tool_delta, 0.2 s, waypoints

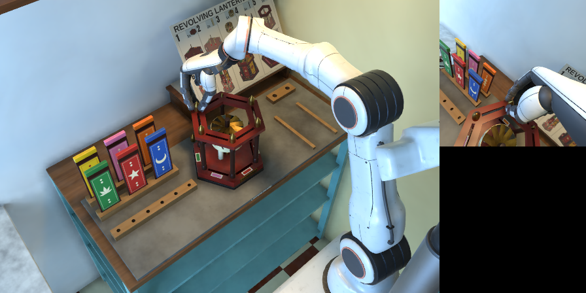R -86 896 952, -9 98 -15, -82 1 57, 6, tips 21 53 175, 35 79 178, 8 81 177, -14 58 84, -28 53 79. Base. Camera 1129, -2 75 66, 100 2 0

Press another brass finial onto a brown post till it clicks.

R499498510500500500494t502519494i497489496m500490496r500500500l501500501 B500500500
